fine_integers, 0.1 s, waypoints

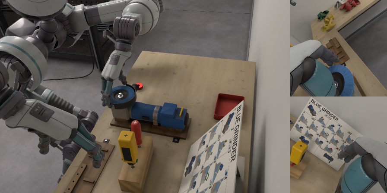R 589 -619 312, 0 0 -100, 100 0 0, 119, tips 21 -14 152, 34 129 154, 9 130 155. L 528 -193 142, -1 -1 -100, 16 99 -1, 119, tips 21 14 152, 34 -128 154, 9 -130 155. Base. Camera 908 -952 817, -25 72 -65, 96 25 -9
58895,-61919,31234,22217,22210,6,11900,2134,-1364,15189,3384,12937,15369,906,13023,15452,52802,-19292,14167,-2517,-31255,154,11900,2113,1419,15164,3379,-12838,15417,892,-13018,15458,0,0,0

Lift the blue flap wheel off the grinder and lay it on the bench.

58886,-61921,31232,22217,22209,5,11900,2125,-1353,15192,3307,12953,15363,873,13024,15452,52731,-19353,14261,-2454,-31253,236,10540,2113,419,15364,3379,-12338,15517,892,-12518,15458,-12,14,0
